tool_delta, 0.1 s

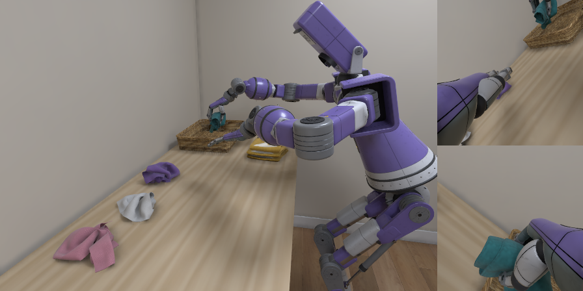R -27 350 1511, -9 100 2, -97 -9 21, 21, tips 15 25 124, 21 61 125, 4 61 125, -12 57 122. L 44 390 1064, -13 98 11, 74 17 -65, 30, tips 55 -104 74, 27 -143 97, 4 -153 102, -17 -145 97. Base. Camera 1333, -1 30 95, 100 3 0

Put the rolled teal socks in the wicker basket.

R500500500500500500497t499502499i500498499m500499499r500500500 L500500500500500500501t500500501i500500500 B500490500
